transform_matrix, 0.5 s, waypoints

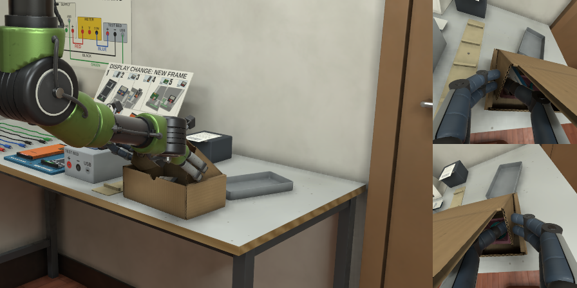R 548 -99 113, 79 11 -60, -3 -98 -22, 2, tips 0 0 141, 12 18 145, -12 19 145. L 555 83 113, 77 -20 -60, -7 -97 22, 2, tips 0 1 141, 12 -16 145, -12 -19 145. Base. Camera -443 -980 494, 75 61 -24, 64 -77 3
right matrix: 0.614 -0.026 0.789 0.548 -0.187 -0.976 0.114 -0.099 0.767 -0.217 -0.604 0.113; gripper: 0.002; thumb: 0.000 0.000 0.141; index: 0.012 0.018 0.145; middle: -0.012 0.019 0.145
left matrix: 0.630 -0.075 0.773 0.555 0.124 -0.973 -0.195 0.083 0.767 0.219 -0.603 0.113; gripper: 0.002; thumb: 0.000 0.001 0.141; index: 0.012 -0.016 0.145; middle: -0.012 -0.019 0.145
base: 0.000 0.000 0.000

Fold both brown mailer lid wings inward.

right matrix: 0.618 -0.025 0.786 0.549 -0.186 -0.976 0.115 -0.099 0.764 -0.218 -0.608 0.111; gripper: 0.037; thumb: 0.000 -0.022 0.145; index: 0.012 0.031 0.146; middle: -0.012 0.033 0.146
left matrix: 0.633 -0.076 0.770 0.556 0.123 -0.973 -0.197 0.082 0.764 0.220 -0.607 0.111; gripper: 0.034; thumb: 0.000 0.023 0.145; index: 0.012 -0.029 0.146; middle: -0.012 -0.028 0.146
